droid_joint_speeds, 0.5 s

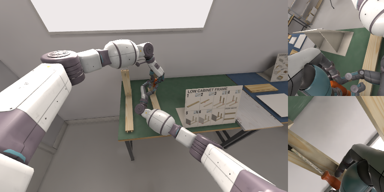R joints 45 13 -63 75 -82 -71 19, 802 -57 988, 57 -76 31, 72 64 26, 20, tips 22 30 153, 23 86 154, 8 54 92. L joints 94 18 -93 67 -71 63 101, 793 -61 1033, 30 5 -95, 41 89 18, 11, tips 21 -44 153, 34 -71 154, 9 -80 154. Torso joints 557. Base. Head 2 46. Camera 125 4 1538, 69 2 -72, 4 -100 0

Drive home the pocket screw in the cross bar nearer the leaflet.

[-0.01, 0.00, 0.02, 0.03, 0.05, 0.02, -0.02, 0.83, 0.000, 0.000, 0.000, 0.000, 0.000, 0.000, 0.000, 0.000, 0.000, 0.04, -0.34, -0.07, -0.51, 0.03, 0.71, -1.06, 1.00, 0.000, 0.000, 0.000, 0.000, 0.000, 0.000, 0.000, 0.000, 0.000, 0.000, 0.000, 0.000, 0.000, 0.00, 0.00]
